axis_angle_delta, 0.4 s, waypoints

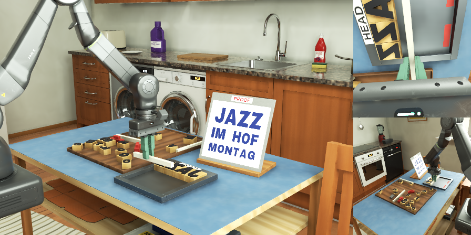R 485 -227 70, 0 -4 -100, -100 0 0, 11. Base. Camera -381 -1232 530, 68 69 -25, 71 -71 -1

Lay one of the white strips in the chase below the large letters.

position: 0.5 -6.0 -0.7; rotation: -0.97 -0.24 0.06 1.6; gripper: 0.8
base: 0.0 0.0 0.0
